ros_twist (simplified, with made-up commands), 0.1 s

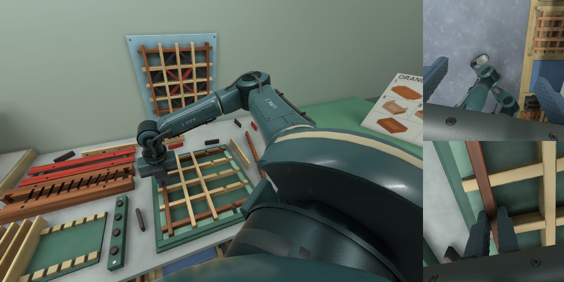R 433 -222 38, 0 1 -100, -51 -86 -1, 11. L 308 387 147, 0 0 -100, 72 -69 0, 110. Base. Head -50 38. Camera 84 -66 493, 51 -60 -62, -77 -64 0

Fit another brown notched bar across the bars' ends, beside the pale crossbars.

right_twist: {linear: {x: 0.000, y: 0.000, z: 0.020}, angular: {x: 0.00, y: 0.00, z: 0.00}}
right_gripper: {position: 0.025}
left_twist: {linear: {x: 0.000, y: 0.000, z: 0.000}, angular: {x: 0.00, y: 0.00, z: 0.00}}
left_gripper: {position: 0.110}
cmd_vel: {linear: {x: 0.000, y: 0.000}, angular: {z: 0.00}}
head: {pan: 0.00, tilt: 0.00}
